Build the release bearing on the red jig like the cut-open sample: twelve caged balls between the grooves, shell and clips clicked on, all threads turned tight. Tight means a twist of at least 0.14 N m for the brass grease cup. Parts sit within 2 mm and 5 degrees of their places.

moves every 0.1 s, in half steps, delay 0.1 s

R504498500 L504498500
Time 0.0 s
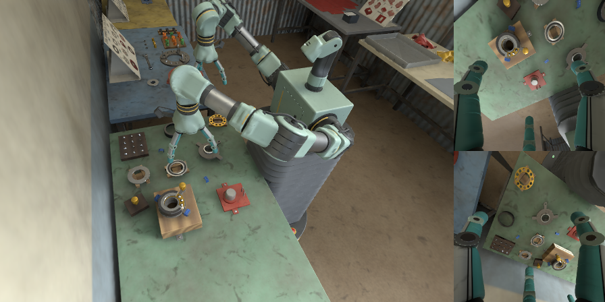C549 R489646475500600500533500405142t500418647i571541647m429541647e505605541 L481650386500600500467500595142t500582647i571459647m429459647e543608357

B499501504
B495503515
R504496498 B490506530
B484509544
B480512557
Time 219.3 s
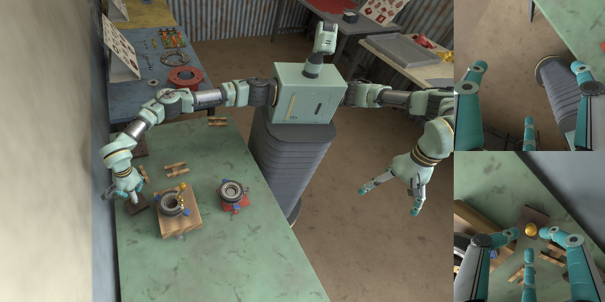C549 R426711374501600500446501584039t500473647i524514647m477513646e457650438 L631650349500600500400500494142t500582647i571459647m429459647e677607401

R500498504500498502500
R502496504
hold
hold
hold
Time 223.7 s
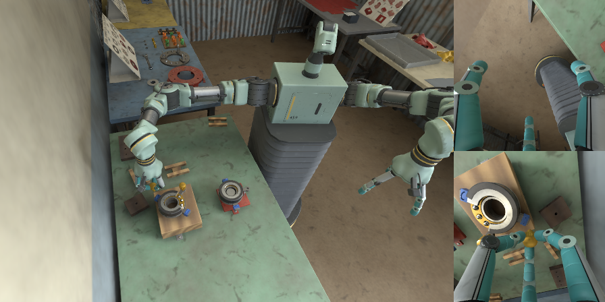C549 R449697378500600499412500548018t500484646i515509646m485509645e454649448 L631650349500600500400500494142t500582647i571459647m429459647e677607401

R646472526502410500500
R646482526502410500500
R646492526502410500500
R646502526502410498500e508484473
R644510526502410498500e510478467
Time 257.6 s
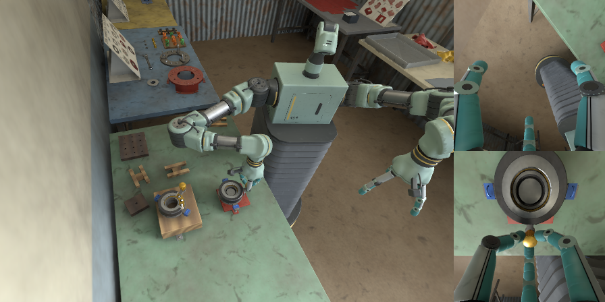C549 R538714392500600499530501595018t500484646i515509646m486508646e471662413 L631650349500600500400500494142t500582647i571459647m429459647e676607401

R498498504500652500500
R498498504500650500500
R498498504500636500500
R498498506500616500500i464484474m527478476
R501498508502578500500t500527483i461487474m523475478
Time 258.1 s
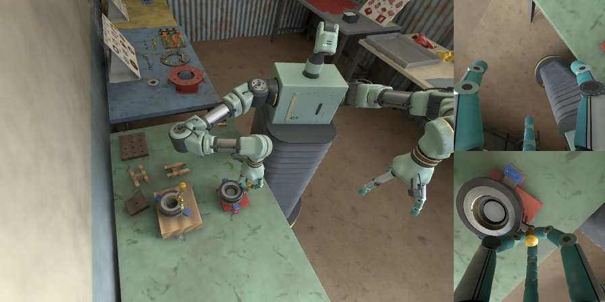C549 R538714391500600499596500529018t500485646i521504646m492513645e472668413 L631650348500600500400500494142t500582647i571459647m429459647e676607401

R501496508502546500500i459490474m520474479
Rt501527483i457492473m518473479
hold
R503496510500504500500t501527483i457493473m517471479
Rt501527484i456494473m517470479
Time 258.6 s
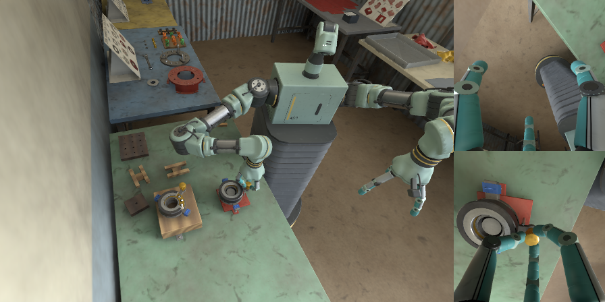C549 R538714391500600500600500496019t500485646i523502646m494514644e473671412 L631650348500600500400500494142t500582647i571459647m429459647e676607401

Rt502527483
Rt501521488i463493479m516476483
Rt500507497i487497496m506493496
Rt500499500i501500500m499500500
Rt500498500i501501500m498501500
Rt500498500i503502500m498501500
Rt500497499i504503500m498501499
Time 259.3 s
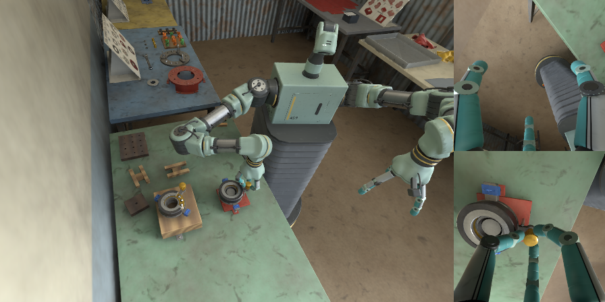C549 R538714392500600500600500495024t500482647i523503646m490515646e473671413 L631650349500600500400500494142t500582647i571459647m429459647e676607401

Rt500492499i502507500m491501500
Rt500491499i499507500m489501500
Rt500491500i497506500m489498501
Rt500492502m494498501
R498496500t500492503i498502500m498498501
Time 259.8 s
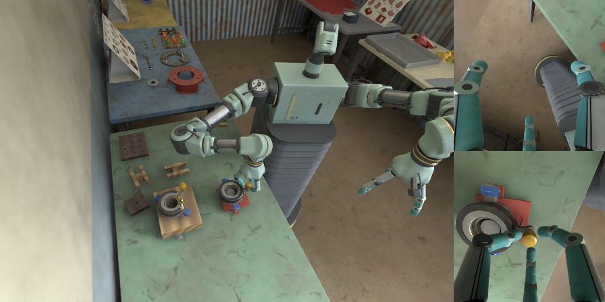C549 R538714392500600500600500495035t500476644i524511646m479515646e473671413 L631650349500600500400500494142t500582647i571459647m429459647e676607401

R498484500t500492503m500499501
R498466500t500492503i499501500
R498436502t500492503m500499500
R500412502t500500501
R502396504t500504499
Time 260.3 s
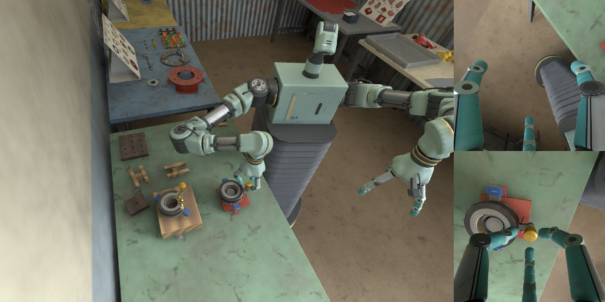C549 R538708392500600500600500495040t500468648i523513646m478513647e473669412 L631650349500600500400500494142t500582647i571459647m429459647e676607401

R502394504t500505499
R502408504
R502428504t500502500
R502454502
hold
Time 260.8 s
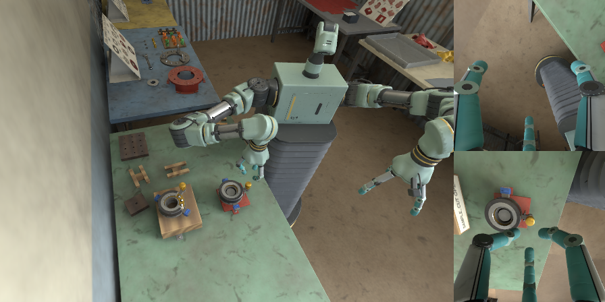C549 R538691392500600500600500495036t500474647i522513646m478513647e474658409 L631650349500600500400500494142t500582647i571459647m429459647e676607401

hold
hold
hold
hold
hold
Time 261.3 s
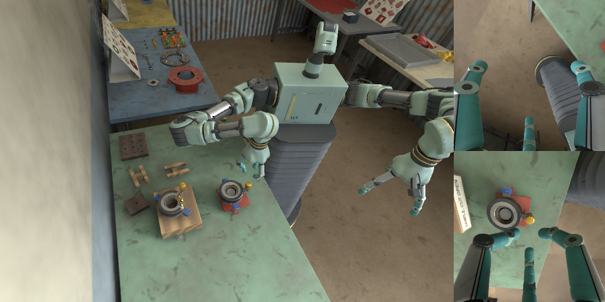C549 R538689392500600500600500495036t500474647i522513646m478513647e475656408 L631650349500600500400500494142t500582647i571459647m429459647e676607401

hold
hold
hold
hold
hold
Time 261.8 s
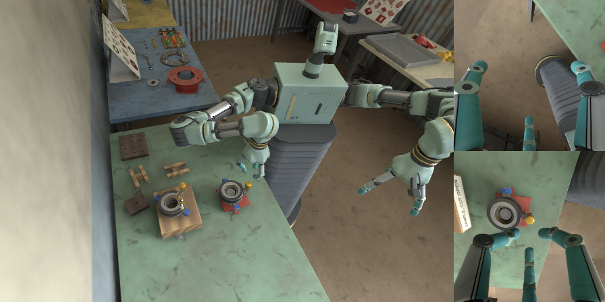C549 R538689392500600500600500495036t500474647i522513646m478513647e475656408 L631650349500600500400500494142t500582647i571459647m429459647e676607401

done
